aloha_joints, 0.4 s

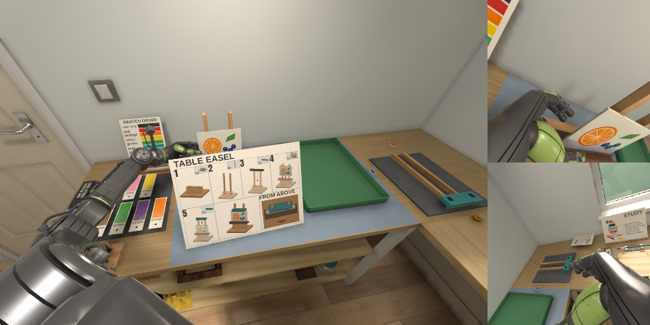R joints 68 90 -23 142 -107 83 -52, 391 -300 463, 67 51 -54, 57 -82 -5, 96, tips 15 -12 123, 21 106 124, 4 106 125, -13 107 122, -28 104 102. L joints 7 54 5 71 104 -36 38, 556 512 146, 63 -73 -25, -67 -68 29, 52, tips 15 -13 124, 24 -80 125, 6 -80 125, -10 -40 66, -21 -39 59. Torso joints 451. Base. Head 29 41. Camera 95 41 628, 66 36 -66, 48 -88 0
[0.126, 0.943, 0.084, 1.235, 1.807, -0.622, 0.663, 0.54, 0.015, -0.013, 0.124, 0.024, -0.080, 0.125, 0.006, -0.080, 0.125, -0.010, -0.040, 0.066, -0.021, -0.039, 0.059, 1.181, 1.575, -0.396, 2.483, -1.865, 1.455, -0.905, 1.00, 0.015, -0.012, 0.123, 0.021, 0.106, 0.124, 0.004, 0.106, 0.125, -0.013, 0.107, 0.122, -0.028, 0.104, 0.102, 0.451, 0.000, 0.000, 0.000, 0.500, 0.719]

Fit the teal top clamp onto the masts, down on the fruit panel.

[0.059, 1.032, 0.140, 1.226, 1.881, -0.676, 0.650, 0.54, 0.015, -0.013, 0.124, 0.024, -0.081, 0.125, 0.006, -0.081, 0.125, -0.010, -0.040, 0.066, -0.021, -0.040, 0.060, 1.184, 1.568, -0.392, 2.479, -1.863, 1.463, -0.909, 1.00, 0.015, -0.012, 0.123, 0.021, 0.106, 0.124, 0.004, 0.106, 0.125, -0.013, 0.107, 0.122, -0.028, 0.104, 0.102, 0.449, 0.000, 0.000, 0.000, 0.500, 0.719]
